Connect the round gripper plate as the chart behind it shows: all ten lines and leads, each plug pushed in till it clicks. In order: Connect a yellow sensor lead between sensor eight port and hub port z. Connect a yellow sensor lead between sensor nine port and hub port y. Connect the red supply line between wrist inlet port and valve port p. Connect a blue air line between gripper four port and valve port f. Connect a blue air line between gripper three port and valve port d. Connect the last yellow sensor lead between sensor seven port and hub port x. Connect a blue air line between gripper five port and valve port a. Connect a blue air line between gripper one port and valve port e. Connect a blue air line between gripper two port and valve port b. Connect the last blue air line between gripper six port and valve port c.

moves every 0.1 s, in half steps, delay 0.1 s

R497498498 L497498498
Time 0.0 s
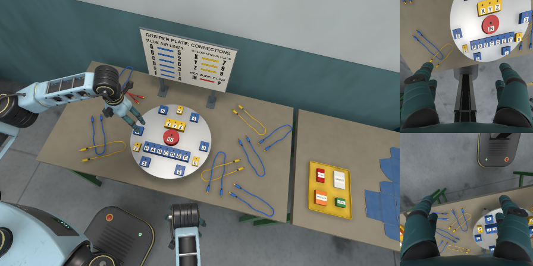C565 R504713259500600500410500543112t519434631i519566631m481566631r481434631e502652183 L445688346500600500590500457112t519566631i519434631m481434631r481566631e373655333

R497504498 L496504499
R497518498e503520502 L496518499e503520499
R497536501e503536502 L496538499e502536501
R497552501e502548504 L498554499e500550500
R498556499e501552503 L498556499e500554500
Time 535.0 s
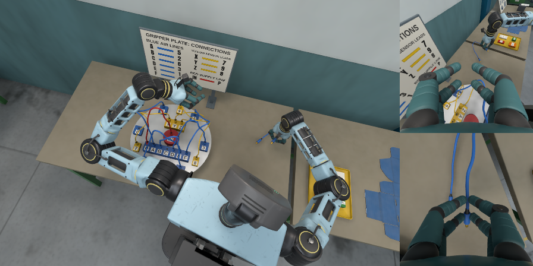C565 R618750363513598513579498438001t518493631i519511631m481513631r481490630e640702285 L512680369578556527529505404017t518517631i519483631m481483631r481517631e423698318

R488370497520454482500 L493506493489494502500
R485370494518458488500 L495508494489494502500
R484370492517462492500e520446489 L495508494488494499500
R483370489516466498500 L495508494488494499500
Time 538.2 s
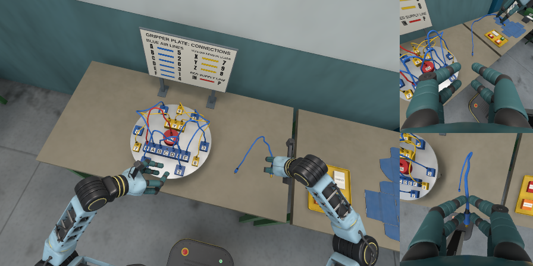C565 R582694306493593535600508497001t518494631i519511631m481513631r481490630e632681240 L482683292570560540558485420017t518517631i519483631m481483631r481517631e409701225

hold
hold
hold
hold
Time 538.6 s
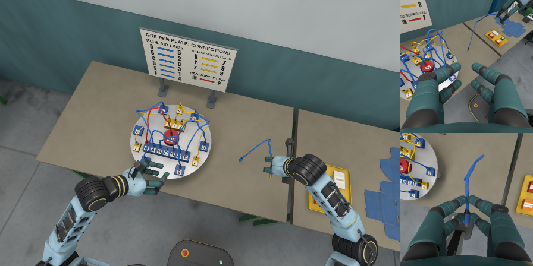C565 R582695307493594534600508497001t518494631i519511631m481513631r481490630e632681240 L482684294570560539558485420017t518517631i519483631m481483631r481517631e409701225

hold
hold
hold
hold
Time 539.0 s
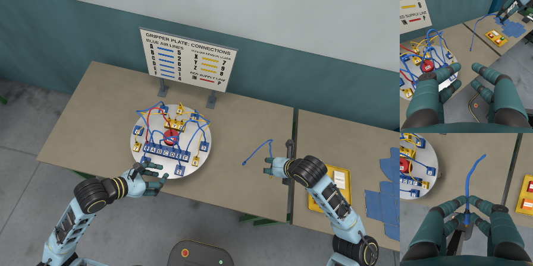C565 R582695307493594535600508497001t518494631i519511631m481513631r481490630e632681239 L482684293570560540558485420017t518517631i519483631m481483631r481517631e409701225

hold
hold
hold
R496502495499498502500 L502522501499500487500t500503500i500497500m500498500r500503500
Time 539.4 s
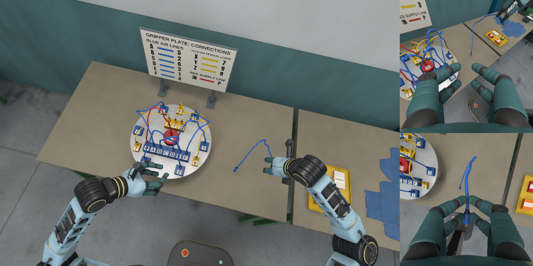C565 R582695306493594535600508497001t518494631i519511631m481513631r481490630e632681239 L482684293570560540558485420017t518517631i519483631m481483631r481517631e409701225

R491508496497498505500 L503548507495500475500
R482514495494498505500 L504578512491500460500m500498500
R476518493491498506500 L504598515488500451500i500499500
R471520490492500504500 L507610514486498447500
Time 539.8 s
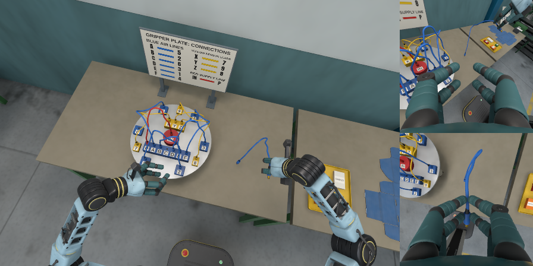C565 R579697306490594531599511498001t518494631i519511631m481513631r481490630e631682240 L483695295581546537553470421023t518519631i519480631m481481631r481520631e413715218

R469522489491504503500 L512616515484494448500e547586435
R469524486490510500500 L518620512483494454500e545568444
R467526485489516495500e474492516 L524622511481494463500
R462532484488524492500e472482517 L532620510481496478500
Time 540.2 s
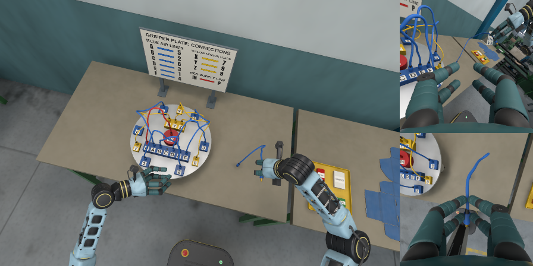C565 R573701304492596526599511492001t518494631i519511631m481513631r481490630e627683243 L486716298590524536543447427023t518520631i519480631m481481631r481520631e421729208

R462540484488528489500e469482517 L543612508483500493500
R469556486490526490500 L556588499488508521500
R479570488491518492500 L563562492493516546500
R491576492495510494500 L565530486495518564500
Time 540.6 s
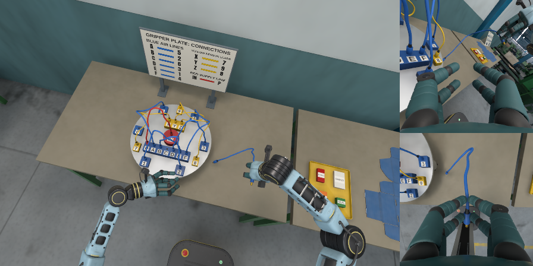C565 R567711302501598520597504476000t518494631i519510631m481513631r481490630e623683245 L495733299590532530544444430023t518520631i519480631m481481631r481520631e421728211

R499574494497504498500 L563508485498518571500
R503566495497502501500 L555498484498514567500
R506558495 L542496485498510559500e477382605
R509552494496500502500 L531496487497504551500e503432589
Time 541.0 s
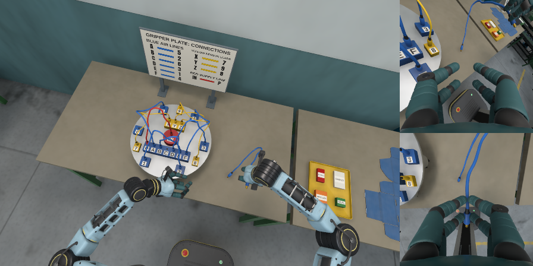C565 R567723302503598517597502474000t518494631i519510631m481513631r481490630e624689245 L505735296573565521555462426023t518520631i519480631m481481631r481520631e412708229

R509552494494500501500 L524496490496502545500e528492580
R512568493490500500500 L524498492495500543500e546534578
R514592493487502501500 L529498493496500541500
R517612492486502503500 L526498494496500534500
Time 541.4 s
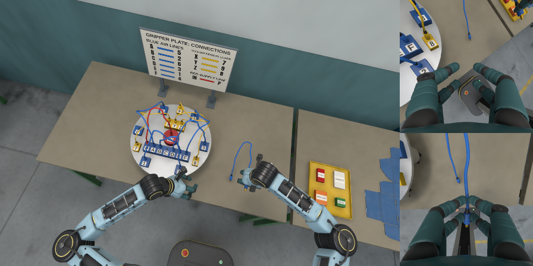C565 R569735301502599512597501474000t518494631i519510631m481513631r481490630e624694244 L509736295554582518563475426023t518520631i519480631m481481631r481520631e419710243

R517622492486502503500 L521496495498500525500
R516624491489500502500 L511496495499500516500
R513620492489500502500 L505498496499500509500
R510606492492500502500 L502500497499500504500
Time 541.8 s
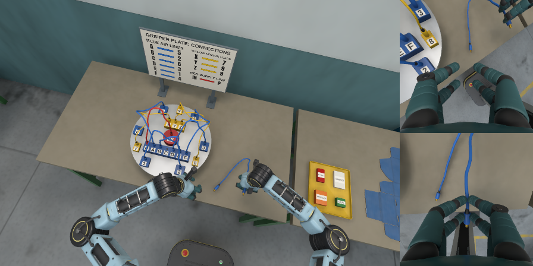C565 R572757300501600504596500473000t518494631i519510631m481513631r481490630e624704242 L511736294543588517565482426023t518520631i519480631m481481631r481520631e425713250

R509586494494502501500 L502500497
R506556495497502501500
Ri500465477
hold
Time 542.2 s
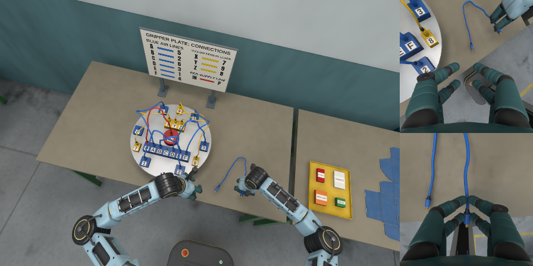C565 R573769299500600500596500472000t518494631i519510631m481513631r481490630e623709241 L511736294543589517565483426023t518520631i519480631m481481631r481520631e425714250

hold
R501500498501500503500 L527506506493496510500
R501500498501500506500 L558516515488494521500
R504504498506500516500 L594532525482490534500
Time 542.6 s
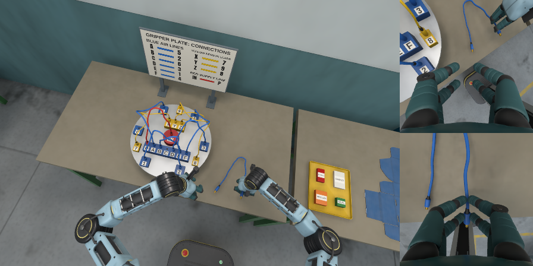C565 R572769299498600501596502472000t518494631i519510631m481513631r481490630e623709241 L517738296536592513568483429023t518520631i519480631m481481631r481520631e432716256

R507506497510500531500 L617550531480488540500
R511510495517500550500 L622566534482488541500
R510512492524502565500 L616580533486488539500
R510514492527502574500 L600596531490490532500
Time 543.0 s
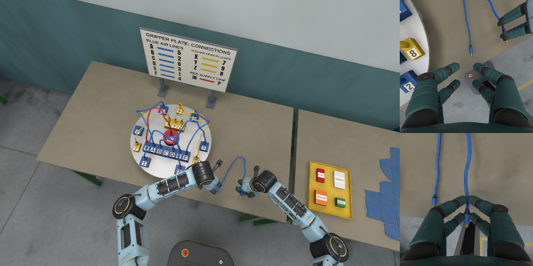C565 R573771299474596509592527473000t518494631i519510631m481513631r481490630e632714232 L534749302515599503575491435023t518520631i519480631m481481631r481520631e460719270

R510514492527504574500 L585608529494492527500
R509512497521504558500 L559610523496494519500
R508508498516504540500e520522453 L539602514499496512500
R503504499510502521500e510510478 L517578507501498506500
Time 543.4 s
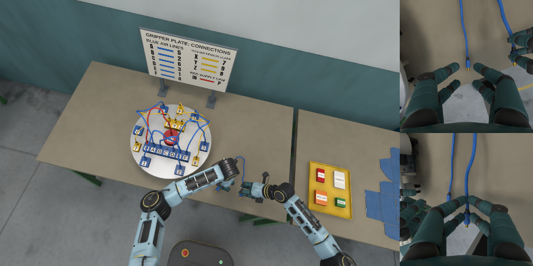C565 R574773299442579521575562478000t518494631i519510631m481513631r481490630e640720219 L547767306500600499579499438023t518520631i519480631m481481631r481520631e479721271

R498502499505502511500 L506554502
L500528500
hold
hold
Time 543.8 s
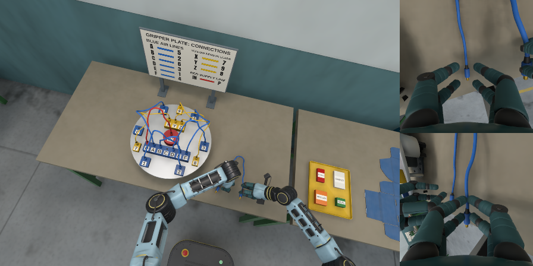C565 R574773299439575524572566478000t518494631i519510631m481513631r481490630e640721217 L548774307499600500579500438023t518520631i519480631m481481631r481520631e481723270

hold
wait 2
L496500499
R496498499
L496500499
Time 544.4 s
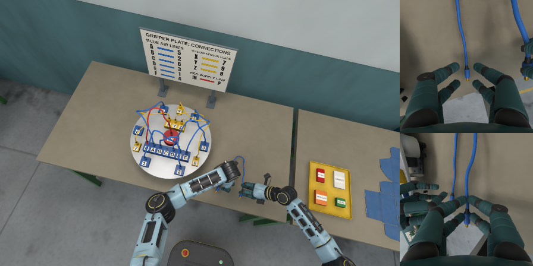C565 R574773299439575524572566478000t518494631i519510631m481513631r481490630e640721217 L548774307500600500579500438023t518520631i519480631m481481631r481520631e480723270

hold
hold
hold
L498516499500492500500
L500536500500486500500e508504496
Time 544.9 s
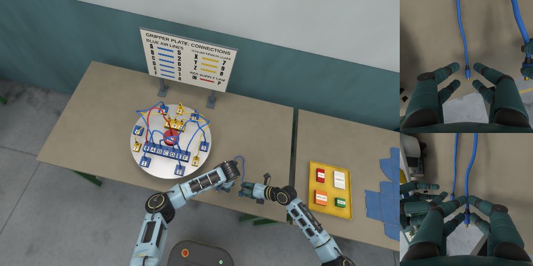C565 R574773299439575524572566478000t518494631i519510631m481513631r481490630e640721217 L547775307500600500579500439023t518520631i519480631m481481631r481520631e480723270

L502552501500484500500
L500554500
L499548497501494498500
L499536497
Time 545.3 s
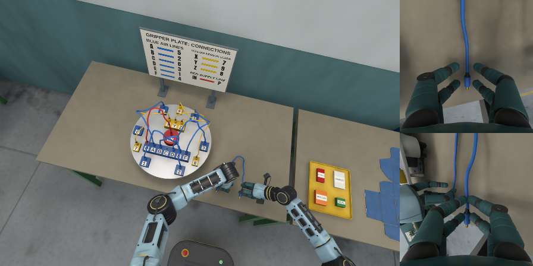C565 R574773299439575524572566478000t518494631i519510631m481513631r481490630e640721217 L548784307500600499584500445023t518520631i519480631m481481631r481520631e482725268

L498520499
hold
R500500500
hold
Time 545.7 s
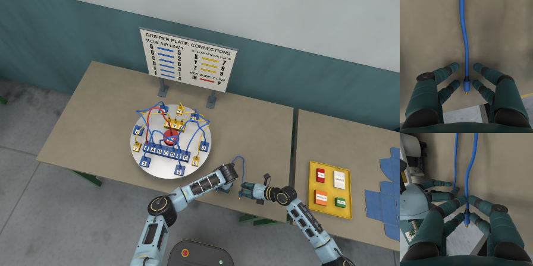C565 R574773298439575524572566478000t518494631i519510631m481513631r481490630e640721217 L548785307500600500584500446023t518519631i519480631m481480631r481520631e482725268

Lt500501501i500500501m500500501r500500501
Lt500496501i500504501m500504501r500496501
hold
Lt500495500i500505500m500505500r500495500
Lt500494500i500506500m500506500r500494500
Lt500494500i500506500r500494500
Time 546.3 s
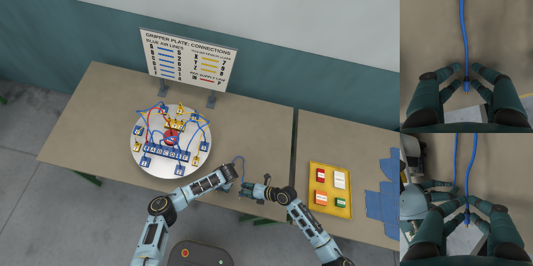C565 R574773298439575524572566478000t518494631i519510631m481513631r481490630e640721217 L548785307500600500584500446015t518515631i519483631m481483631r481516631e482725268

Lt500494500i500506500m500506500
Lt500494500i500506500m500506500r500494500
Lt500494500i500506500m500501500r500494500
Lt500494500i500506500r500499500
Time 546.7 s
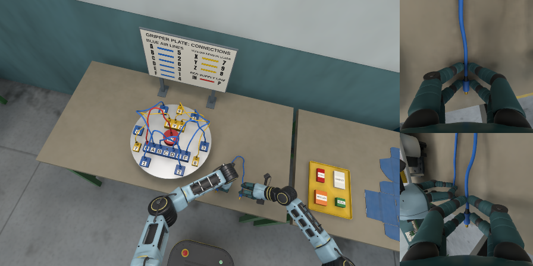C565 R574773298439575524572566478000t518494631i519510631m481513631r481490630e640721217 L548785307500600500584500446004t518509632i519489632m481486632r481513632e483725268

Lt500494499i500507499
Lt500493499r500500499
Lt500494497i500508496m500508497r500492497
Lt500485492i500521489m500521491r500479490
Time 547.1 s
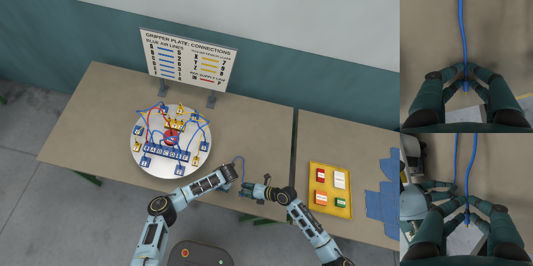C565 R574773298439575524572566478000t518494631i519510631m481513631r481490630e640721217 L548785307501600501584500445003t518507632i519489632m481486632r481513631e482725268

Lt500477486i500533479m500531482r500468481
Lt500475485i500536477m500534479r500466478
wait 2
R497492501 L494502498
R497482501 L494488498
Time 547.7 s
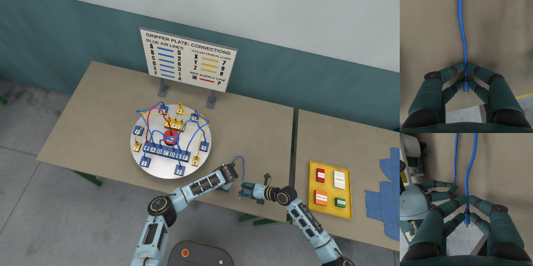C565 R574773298439575524572566478000t518494631i519510631m481513631r481490630e640721217 L548785307501600501584500445001t518507632i519489631m481488631r481510631e482725268

R499466502501498496500 L494462498500502500500
R500450500502496489500 L497438498501504498500
R502432504508492474500 L495436494506514495500
R506420509515488457500 L493450496510522490500
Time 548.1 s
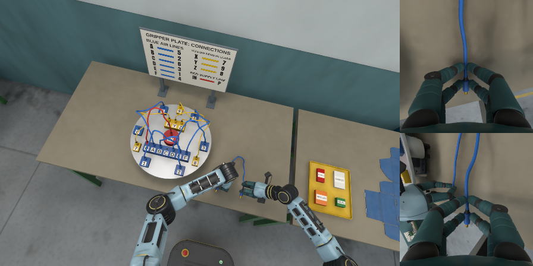C565 R574767299441577523575563480000t518494631i519510631m481513631r481490630e642717219 L548779307501600501583499444001t518507632i519489631m481488631r481510631e479724269

R509416516524482444500 L491466496510528485500
R509418518531480441500 L491476496508530484500
R508418517536476440500 L489482495510532482500
R507420514539472442500 L489484495510532482500
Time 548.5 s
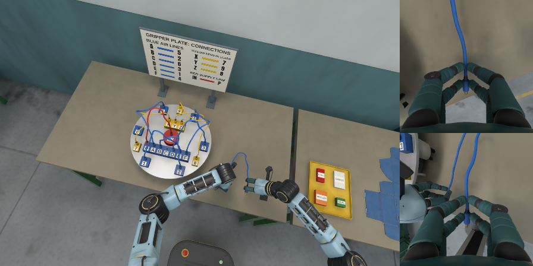C565 R576753302465589531593538496000t518494631i519510631m481513631r481490630e642708225 L547773307510599506572497431001t518507632i519490631m481488631r481510631e472724269

R508422510544468445500 L489484495508532481500e455498496
R509424508548464448500 L489484495506530480500e456496497
R512426508553462451500e517462492 L489482495506530480500
R512424508555458455500 L488480497506530480500
